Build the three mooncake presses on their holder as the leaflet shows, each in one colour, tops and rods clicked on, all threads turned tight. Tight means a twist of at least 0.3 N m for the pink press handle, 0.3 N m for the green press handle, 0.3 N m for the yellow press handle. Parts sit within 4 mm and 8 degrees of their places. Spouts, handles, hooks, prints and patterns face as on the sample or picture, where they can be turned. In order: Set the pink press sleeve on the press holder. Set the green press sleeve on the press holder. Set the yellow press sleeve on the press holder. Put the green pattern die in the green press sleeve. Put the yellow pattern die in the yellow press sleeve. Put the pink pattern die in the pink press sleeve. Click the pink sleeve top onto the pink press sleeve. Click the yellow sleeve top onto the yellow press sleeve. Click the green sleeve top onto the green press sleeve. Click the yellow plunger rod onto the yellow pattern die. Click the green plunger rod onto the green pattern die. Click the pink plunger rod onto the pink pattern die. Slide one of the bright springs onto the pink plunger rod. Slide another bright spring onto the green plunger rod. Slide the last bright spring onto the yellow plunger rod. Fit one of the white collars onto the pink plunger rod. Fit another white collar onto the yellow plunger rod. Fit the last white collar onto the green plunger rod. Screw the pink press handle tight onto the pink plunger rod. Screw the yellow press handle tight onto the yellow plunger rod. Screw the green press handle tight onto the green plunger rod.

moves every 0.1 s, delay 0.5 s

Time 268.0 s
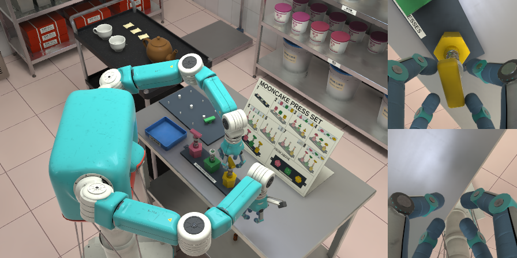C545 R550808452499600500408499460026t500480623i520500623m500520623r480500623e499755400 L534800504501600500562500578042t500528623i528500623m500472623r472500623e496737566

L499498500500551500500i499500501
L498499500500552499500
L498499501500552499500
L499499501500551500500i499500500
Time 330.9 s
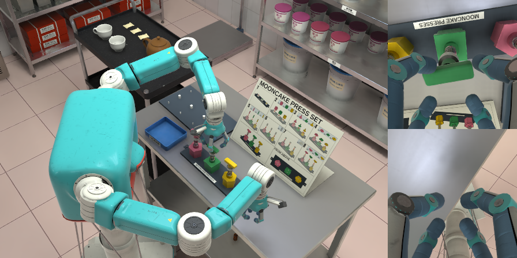C545 R550808452499600501408499460026t500480623i520500623m500520623r480500623e499755400 L517795524500600500403500524064t500540623i534500623m500462623r466500623e491736592

L487485541501498500500r499500500
L488486537501498500500
L491489529
L493492520500499501500
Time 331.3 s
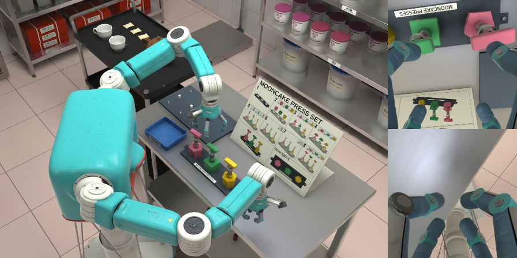C545 R550808452499600501408499460026t500480623i520500623m500520623r480500623e499755400 L514786536501600500402501521089t500551623i548500623m500449623r452500623e484731603

L496495510
hold
hold
hold
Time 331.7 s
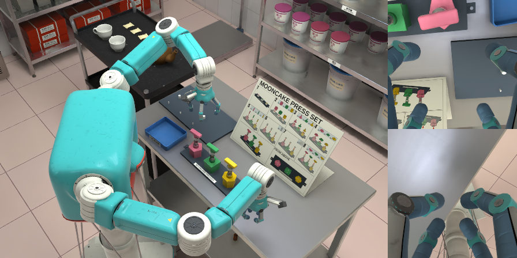C545 R550808452499600500408499460026t500480623i520500623m500520623r480500623e499755400 L508780556501600500402501518085t500549623i549500623m500451623r451500623e473729617

L499499500
hold
hold
hold
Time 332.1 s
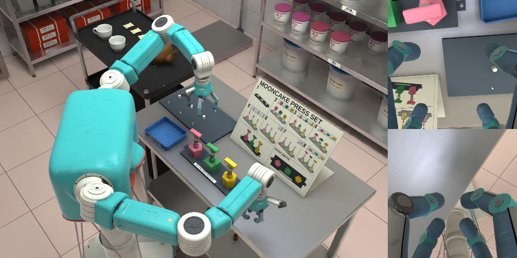C545 R550808452499600500408499460026t500480623i520500623m500520623r480500623e499755400 L506778560500600500402500517085t500549623i549500623m500451623r451500623e468729621

hold
hold
hold
hold
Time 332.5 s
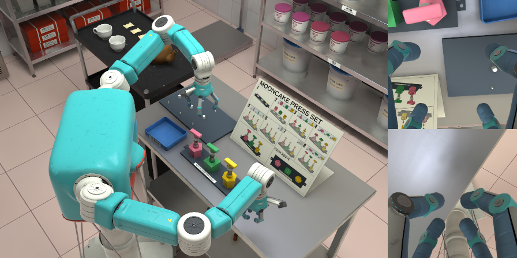C545 R550808452499600500408499460026t500480623i520500623m500520623r480500623e499755400 L506778560500600500402500517085t500549623i549500623m500451623r451500623e468729621

hold
hold
hold
hold
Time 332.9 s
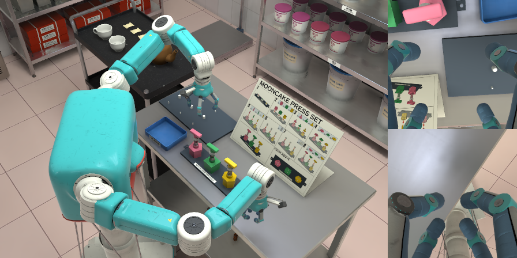C545 R550808452499600500408499460026t500480623i520500623m500520623r480500623e499755400 L506778560500600500402500517085t500549623i549500623m500451623r451500623e469729621

done
